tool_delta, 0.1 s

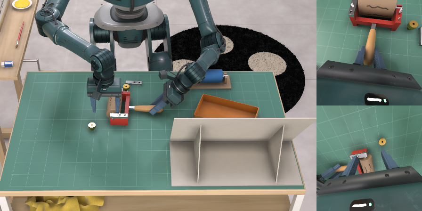R -159 1255 1300, 0 100 0, -100 0 -2, 67. L 3 1325 1374, -69 72 -12, 2 18 98, 25. Base. Camera 1344, 1 69 72, 100 -2 0

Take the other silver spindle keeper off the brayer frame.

R490467502500500504507 L499500500499500501475 B500500500
